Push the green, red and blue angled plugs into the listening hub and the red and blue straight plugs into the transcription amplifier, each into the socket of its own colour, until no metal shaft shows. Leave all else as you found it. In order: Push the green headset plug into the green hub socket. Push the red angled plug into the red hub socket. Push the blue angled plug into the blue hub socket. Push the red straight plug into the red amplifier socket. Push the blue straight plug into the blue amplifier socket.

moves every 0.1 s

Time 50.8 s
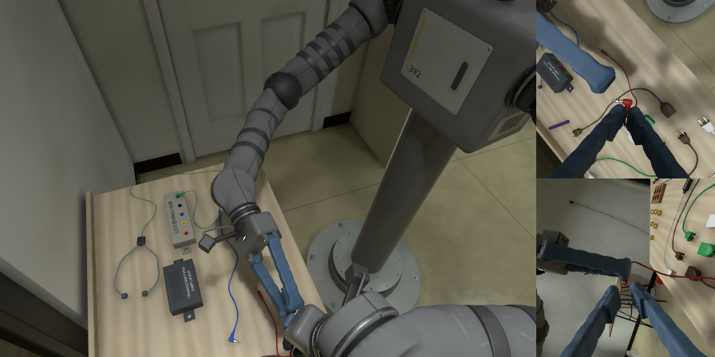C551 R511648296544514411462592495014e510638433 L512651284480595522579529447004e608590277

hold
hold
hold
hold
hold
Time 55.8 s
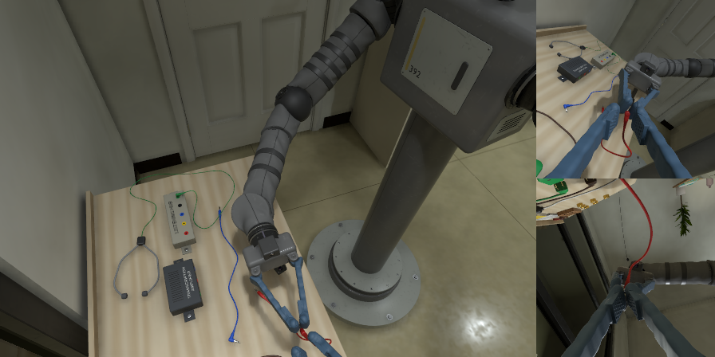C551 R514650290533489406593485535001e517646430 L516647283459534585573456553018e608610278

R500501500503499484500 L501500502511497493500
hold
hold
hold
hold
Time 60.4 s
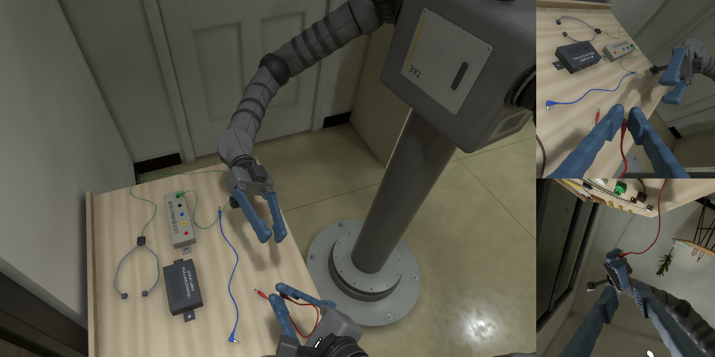C551 R503649335536502407575559530022e505648472 L504656309454555570552452571006e616610277

R481496584488495553500 L470517564482483487500
R481496584488493552500 L468517561483483487500e467477505
R481496584488492552500 L465518557483483488500
R481496583488490552500 L461519551484483489500
R481496583488489552500 L457522546484483490500
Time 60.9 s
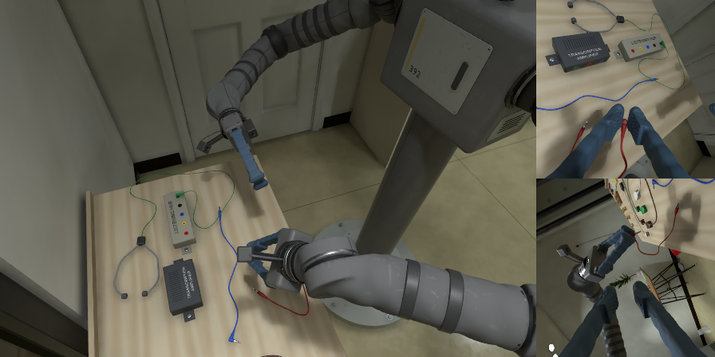C551 R495648368538514409514597520022e506642501 L491664332453577544526465590006e603602279

R481496582488488551500 L455523543485483491500
R482496579488488548500 L453523541485483491500
R485496565490489539500 L453523540484483492500
R489497548492491529500 L453524539484483492500
R494498528495494517500 L454523539484483493500
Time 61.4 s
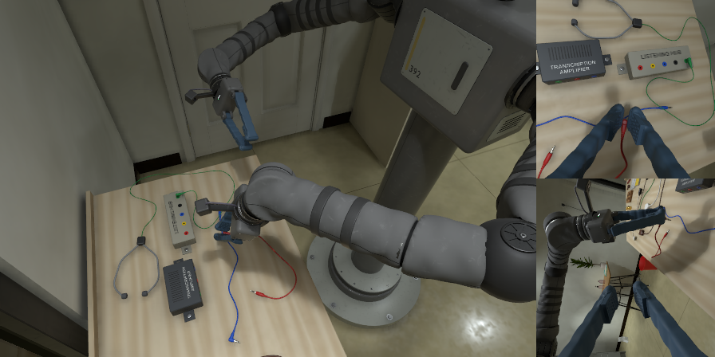C551 R489646395540523411457590505022e511633520 L472673349457589516502483598006e574596295

R497499514 L456523537485484493500
R499499506499498503500 L464518531487486495500
R499500502 L473514523490489497500
L484508514494493498500
hold
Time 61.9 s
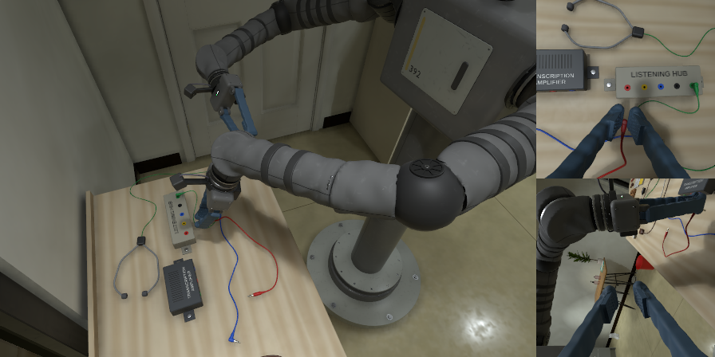C551 R489646397541524412453588502022e512632522 L460679359461592496485498599006e554596319

hold
hold
hold
L494501499
L487502497
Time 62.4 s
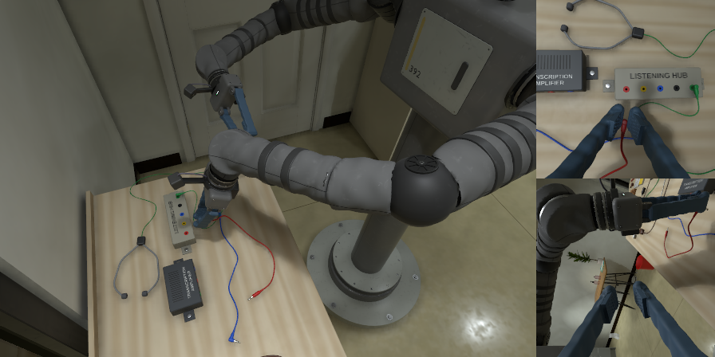C551 R489646397541524412453588502022e511632522 L459680359462592496485498599006e553596321

L476503496
L468505494500499501500
L469508495
L476510496
L486511497
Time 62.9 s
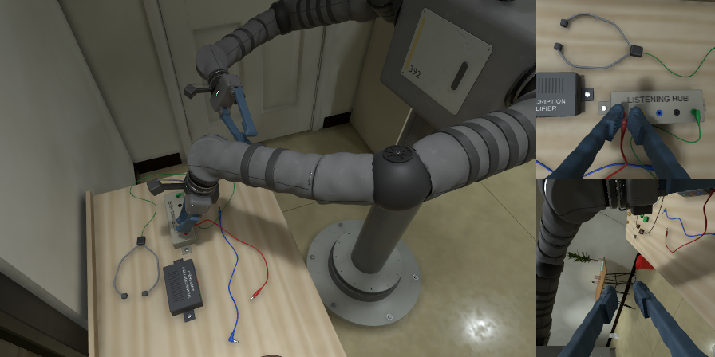C551 R489646397541524412453588502022e511632522 L448682357462592496484498599006e549601330

L493511498
L497510499
L499508499
L500506500
L500504500
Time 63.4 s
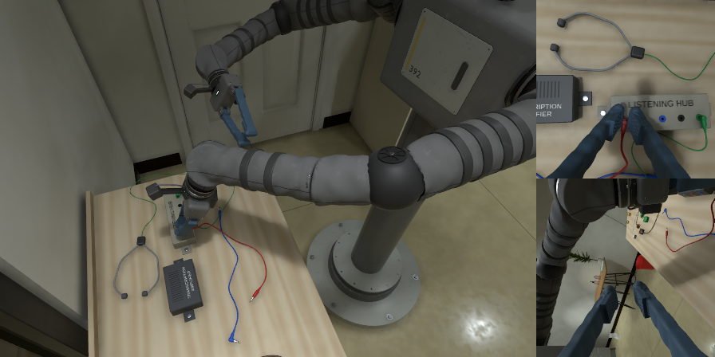C551 R489646397541524412453588502022e511632522 L447685357461592496484498599006e548604333

hold
L500503500
hold
hold
L500504500
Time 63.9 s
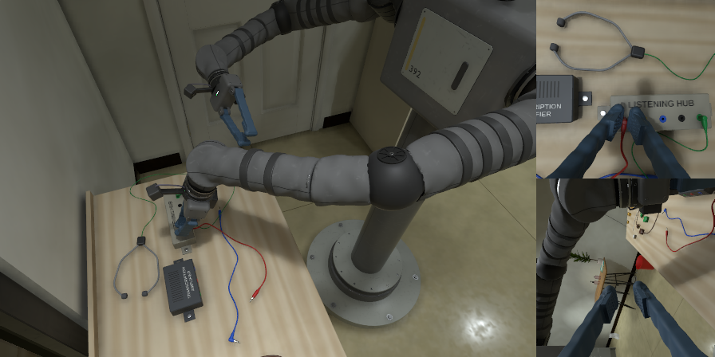C551 R489646397541524412453588502022e512632522 L447686357461592496484498599006e548604333

L500506500
L500508500
L500508500
hold
hold
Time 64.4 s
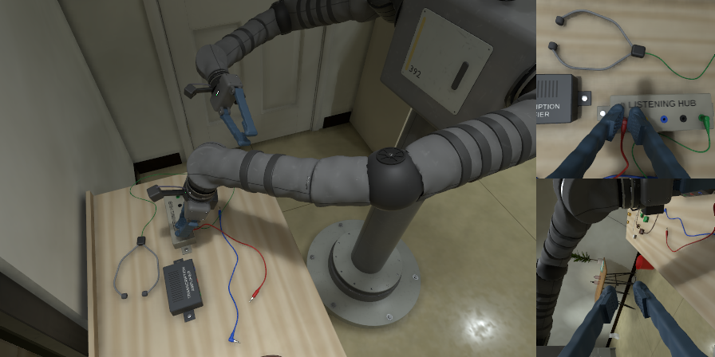C551 R489646397541524412453588502022e511632522 L447687357461592496484498599006e548605333

hold
L500508500
L500511500
L500512500
L500513500
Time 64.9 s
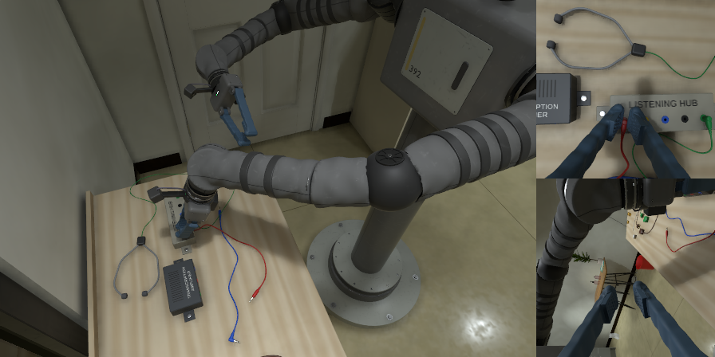C551 R489646397541524412453588502022e511632522 L447688357461592496484498599006e548606333

hold
hold
hold
L500506500
L500502500500500499510
L500501500500500499507
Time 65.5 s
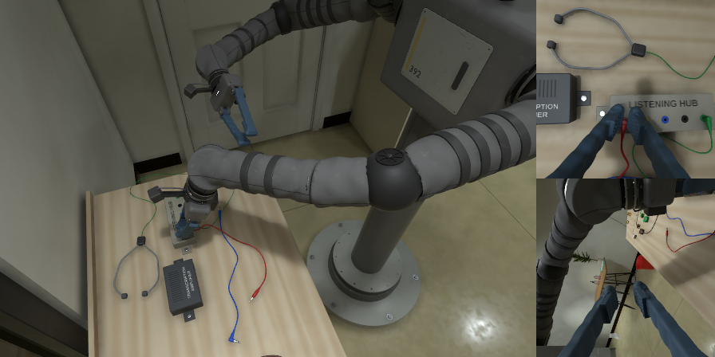C551 R489646397541524412453588502022e512632522 L447688357461592496484498599006e548606333

hold
hold
hold
hold
L500499500
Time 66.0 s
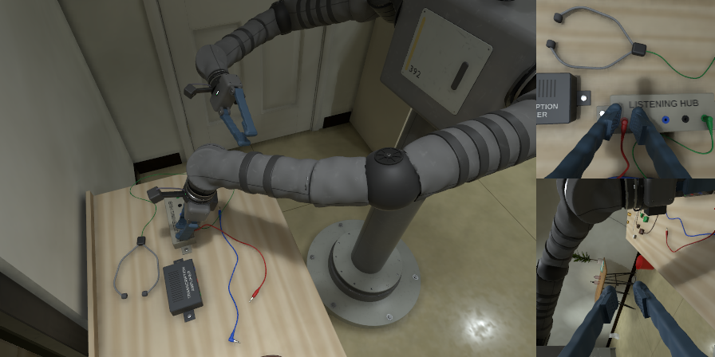C551 R488646397541524412453588502022e512632522 L447688357462592496484498599013e548606334

L500496500499500500500
L499491500
L499488499498500500500
L499487499
L499491499499499500500
